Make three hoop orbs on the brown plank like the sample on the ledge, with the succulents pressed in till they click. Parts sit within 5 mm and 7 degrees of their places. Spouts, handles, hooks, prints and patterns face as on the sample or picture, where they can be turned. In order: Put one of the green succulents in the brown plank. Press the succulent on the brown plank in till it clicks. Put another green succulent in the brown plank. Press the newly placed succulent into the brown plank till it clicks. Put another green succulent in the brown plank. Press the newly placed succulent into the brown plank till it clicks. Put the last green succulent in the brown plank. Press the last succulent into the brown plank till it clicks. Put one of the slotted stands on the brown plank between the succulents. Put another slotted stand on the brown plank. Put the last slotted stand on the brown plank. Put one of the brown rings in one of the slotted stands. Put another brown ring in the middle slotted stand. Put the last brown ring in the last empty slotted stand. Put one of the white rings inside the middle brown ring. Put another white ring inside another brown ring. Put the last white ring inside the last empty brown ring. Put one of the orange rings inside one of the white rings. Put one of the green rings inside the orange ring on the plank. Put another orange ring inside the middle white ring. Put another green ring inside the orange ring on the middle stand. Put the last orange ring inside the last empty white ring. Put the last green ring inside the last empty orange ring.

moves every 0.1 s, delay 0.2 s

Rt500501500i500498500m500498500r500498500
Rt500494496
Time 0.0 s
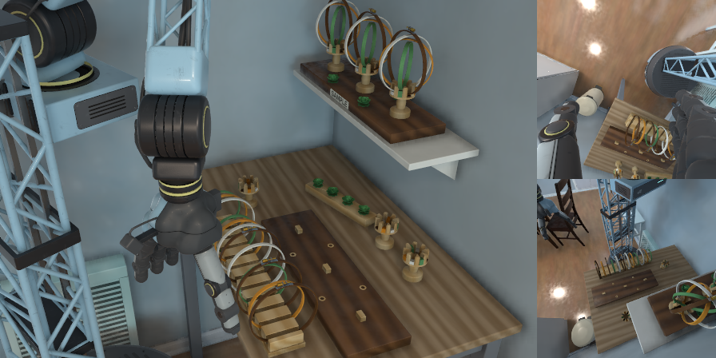C531 R470652420499600500430500571152t500408676i530590678m500590678r470590678e468492492

Rt500509503i500480506m500492502r500480506
Rt500530509i500480505m500491502r500480505
Rt500530510i500480505m500491502r500480505
Rt500531508i500480503m500492501r500480503
Rt500522504i500480502m500493501r500480502
Ri500480501m500493500r500483501
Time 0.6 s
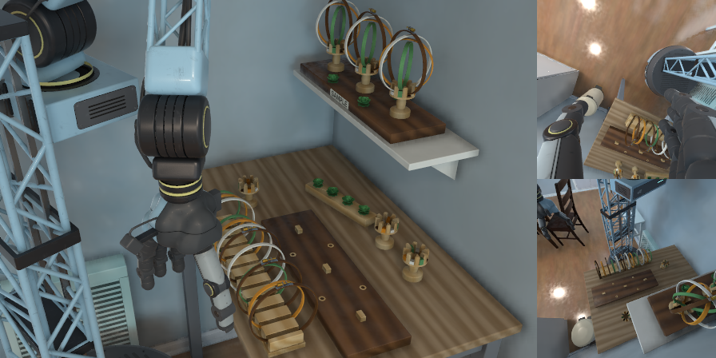C531 R470652420499600500430500571126t500430683i530568684m500580680r470568684e468492492

Rt500511500i500480500m500493500r500488500
Rt500508499i500480499m500493500r500491499
Rt500509499i500480498m500493500r500493499
Rt500510498i500481497m500493499r500494498
Rt500512497i500481496m500494499r500494498
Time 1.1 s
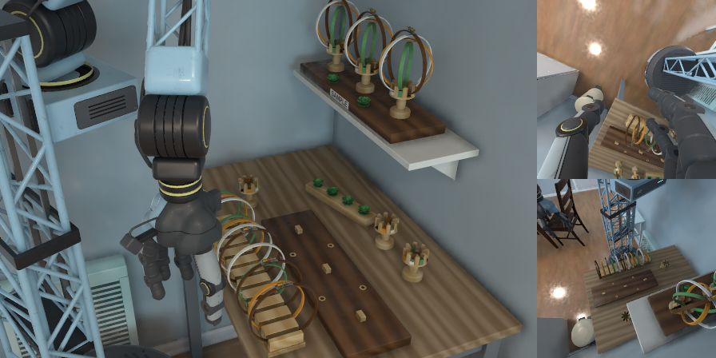C531 R470652420499600500430500571095t500450686i530538685m500569681r470546685e468492492

Rt500512497i500481495m500494499r500495498
Rt500512496i500482494m500494499r500494498
Rt500511495i500482493m500494498r500495497 B499500500
Rt500511494i500483492m500495498r500495497 B498500500
Rt500509495i500483491m500497499r500495497 B496500500
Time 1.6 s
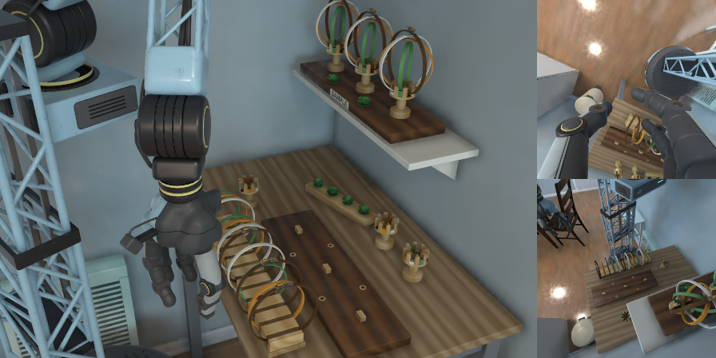C531 R470652419499600500430500571072t500465682i530512679m500560679r470538682e468492492

Ri500484491r500496498 B495500500
Ri500485490 B493500500
Ri500489491 B492500500
Ri500493493 B491500500
Ri500496494 B490500500
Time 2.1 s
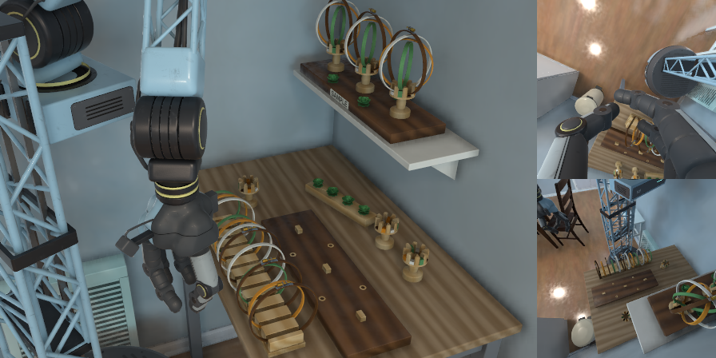C531 R469652418499600500430500571055t500477676i530488666m500555678r470531678e466492490

Ri500497494 B489500500
Ri500497494 B489500500
Ri500497494 B489500500
Ri500497494 B489500500
Ri500498494 B489500500
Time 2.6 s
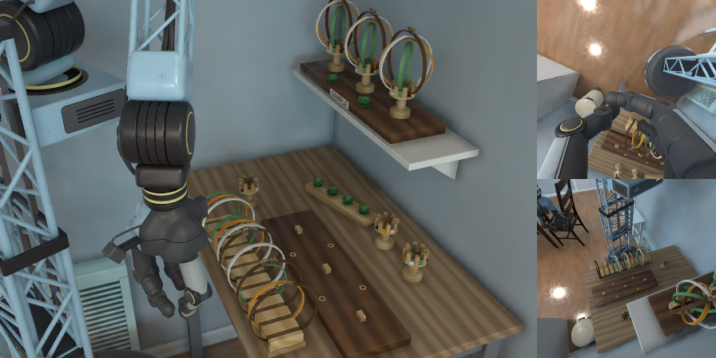C531 R465652414500600500430500571055t500477676i530479655m500555678r470531678e462492487

Ri500498494 B490500500
Ri500498494 B490500500
Ri500499494 B491500500
Ri500499494 B492500500
Ri500499494 B494500500
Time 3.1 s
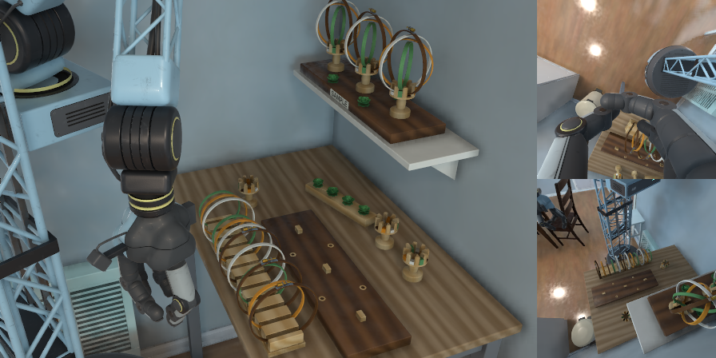C531 R461652411500600500430500571055t500477676i530475646m500555678r470531678e459492483

Ri500499494 B496500500
Ri500499494 B497500500
Ri500499494
Ri500500494
Ri500500494
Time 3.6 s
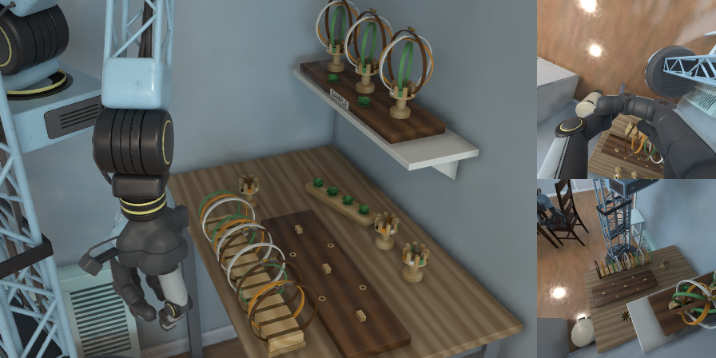C531 R459652409500600500430500571055t500477676i530474637m500555678r470531678e457492481

Ri500500494
Ri500500494
Ri500500494
Ri500501494
Ri500501494
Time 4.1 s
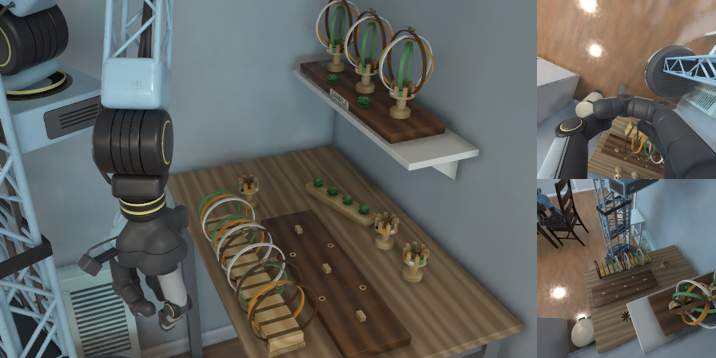C531 R459652409499600500430500571054t500477676i530473628m500555678r470531678e457492481

Ri500501495
hold
hold
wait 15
R501501505500497500500
R503503512501492499500
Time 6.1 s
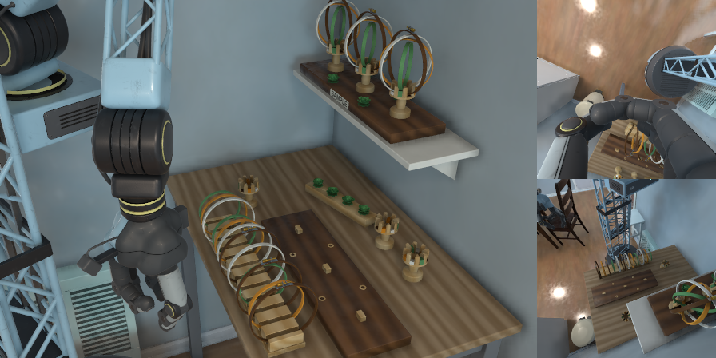C531 R459652409499600500430500571054t500477676i530475619m500555678r470531678e457492481

R506506523502485498500
R509508533503478497500
R512510542504472497500
R515512549506468497500
R515513551506466498500
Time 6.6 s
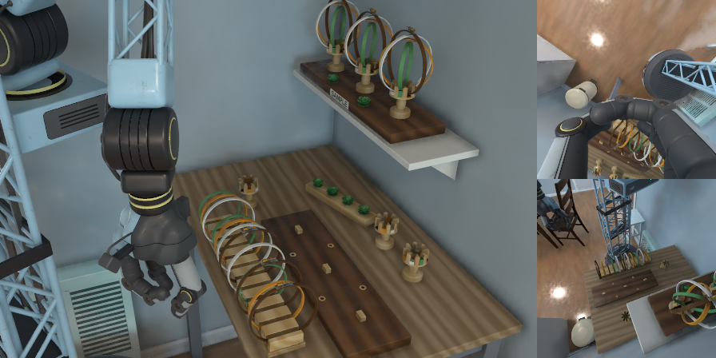C531 R462655419502600503415500552054t500477676i530475619m500555678r470531678e454489481

R515514551507465499500
R516513552507465499500e503502501
R516513552507466500500e507504503
R516513551507466501500
R516514552507466501500
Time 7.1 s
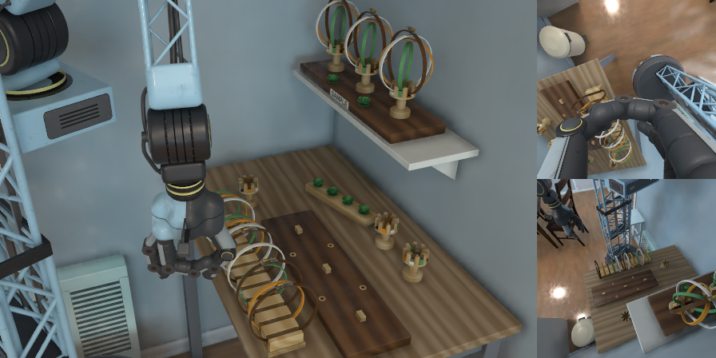C531 R469661445499599515400500495054t500477676i530475619m500555678r470531678e453488482

R517515553506466502500
R517514552506466503500
R517514553505465504500
R517514553505466504500
R517514553504466504500e525515533
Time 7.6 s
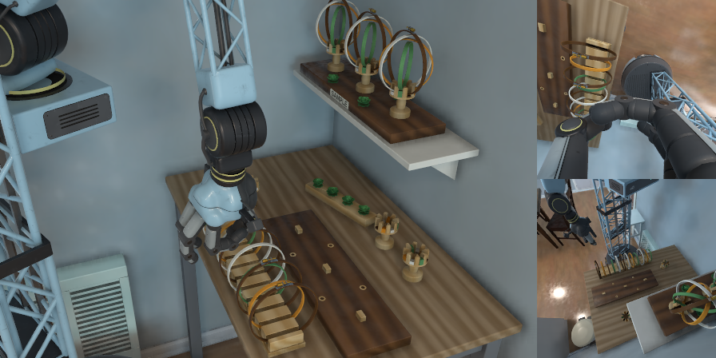C531 R477668471484597520421499439054t500477676i530475619m500555678r470531678e462492490

R516514553504466505500
R517514553503465505500
R517515554503466505500
R517515554502466505500
R516515553501466506500
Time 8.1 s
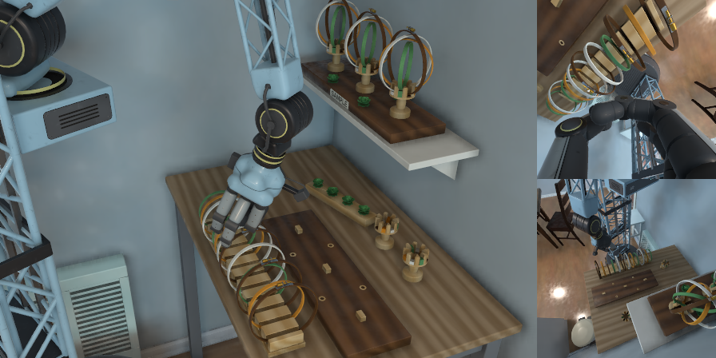C531 R485676498466593511471500404054t500477676i530475619m500555678r470531678e475501508

R516515554500465506500
R517515555499466505500e511522559
R516515554498466505500e506522560
R515515553498466504500
R515515554498465504500
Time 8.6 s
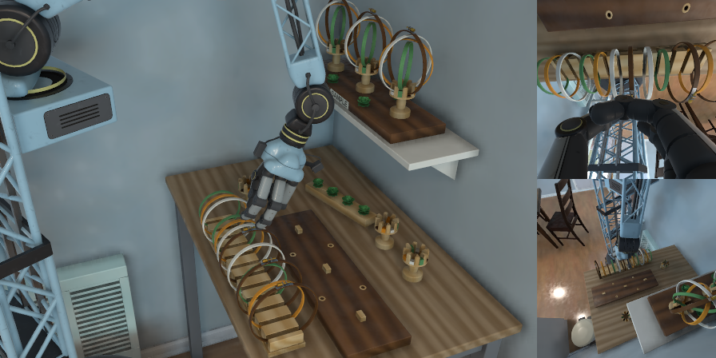C531 R493683524456589487530501405054t500477676i530475619m500555678r470531678e483511537

R516515555497465504500
R515516554496465504500
R515516553496465503500
R515516553496465502500e484524557
R514515552496465502500
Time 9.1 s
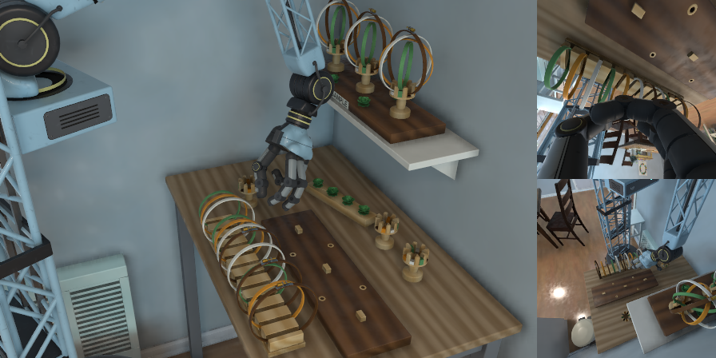C531 R502691551466584458579502439054t500477676i530475619m500555678r470531678e482524568

R514516552496466501500
R514517552495465500500
R514517552495465500500
R514516551495465499500
R515516550496465499500e469522543
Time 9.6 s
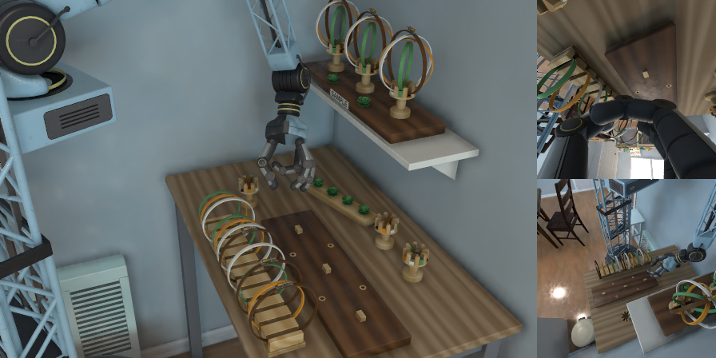C531 R509699577495580440600503496054t500477676i530475619m500555678r470531678e472536596

R515517550496465498500e467521540
R515518550496465497500e465523539
R515518549497465497500
R516518548497464496500
R517518546498465496500
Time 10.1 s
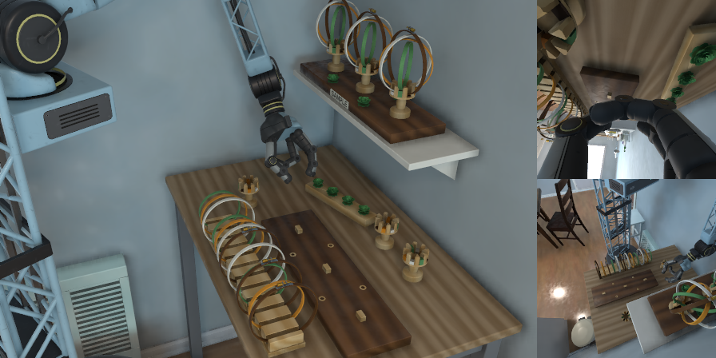C531 R519709605537574444581504558054t500477676i530475619m500555678r470531678e453551621

R515519541498468496500
R515517534499473496500
R512515521500482497500
R509511510500490499500
R506506502
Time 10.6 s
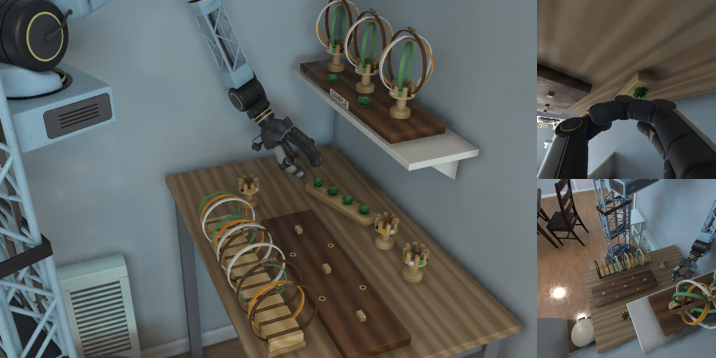C531 R526717624563570465546503589054t500477676i530475619m500555678r470531678e437562633

R503502499
R501500499501499499500
R500500499
R500500499500500500500
R502501498e506499497
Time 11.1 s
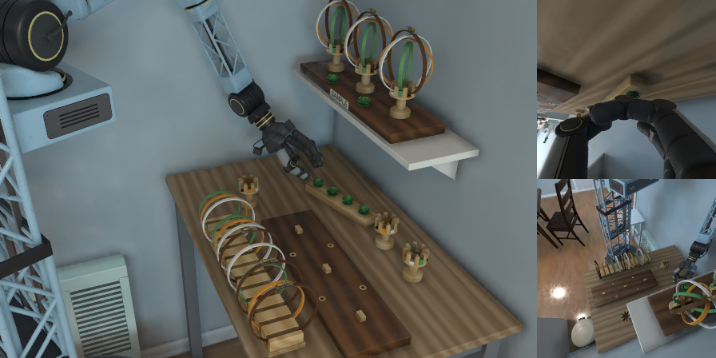C531 R528719626565569469540503592054t500477676i530475619m500555678r470531678e433566636

R504503496e507502497
R507507494
R510510492
R511511492499500500500
R509511494
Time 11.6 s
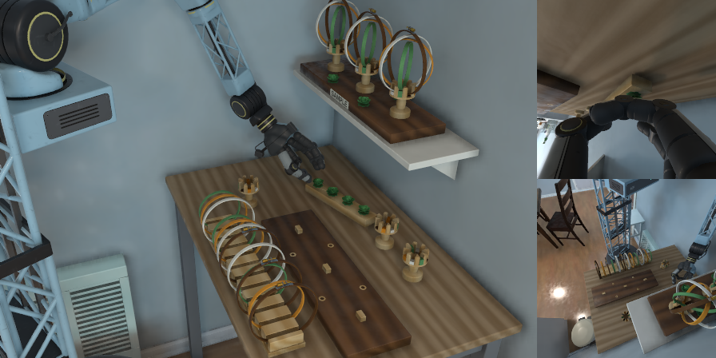C531 R531721624565569469541503591054t500477676i530475619m500555678r470531678e435569635

R507511496500500500500
R505510497
R504506498
hold
hold
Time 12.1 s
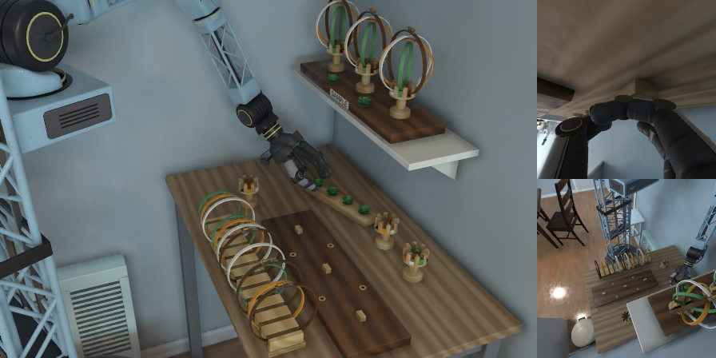C531 R534726622565569468541504591054t500477676i530475619m500555678r470531678e438574634

R500500500
hold
Rt500507500m500492500
Rm500491500
Rt500507500m500491500
Rt500506500m500492500
Rm500493500
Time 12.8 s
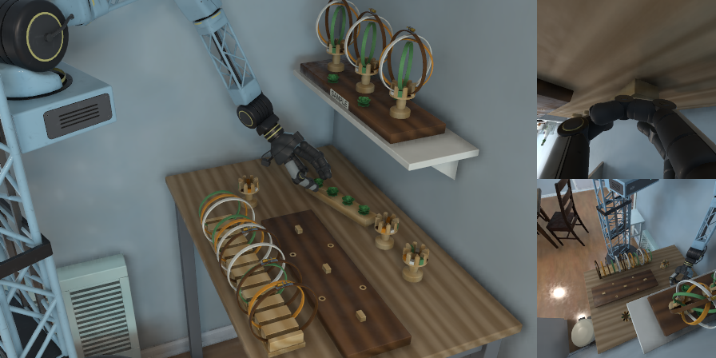C531 R534726622565569468541504591045t500481676i530475619m500550678r470531678e438574634

Rt500503500m500493500
Rt500505499m500493500
Rt500507499
Rt500509498
Rt500509497
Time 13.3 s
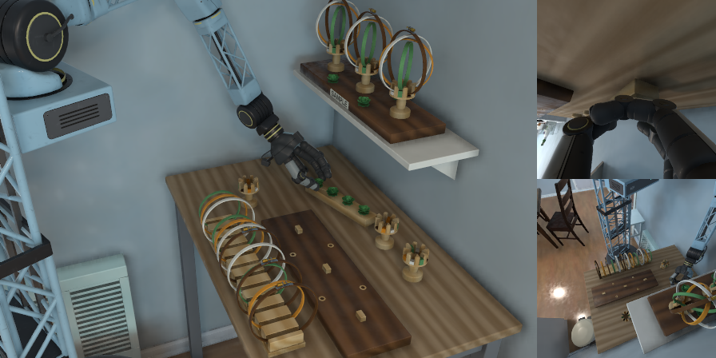C531 R534726622565569468541503591035t500485677i530475619m500543678r470531678e438574634

Rt500510496
Rt500509495
hold
hold
R500498500
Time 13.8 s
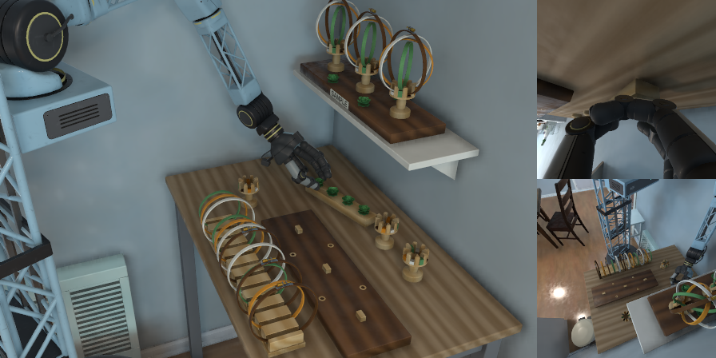C531 R534726622565569468541503591033t500489676i530475619m500546679r470531678e438574634

R500494500
R500488500
R500485500
R500486500
R500491499
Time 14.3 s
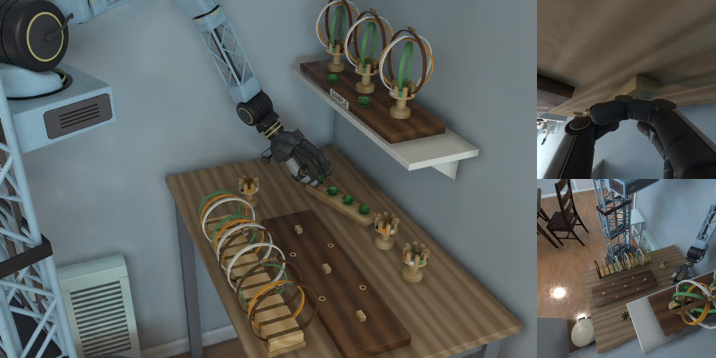C531 R534723622565569469541503591033t500490675i530475619m500547679r470531678e438572634

R500495500
hold
hold
hold
R500498494500501500500
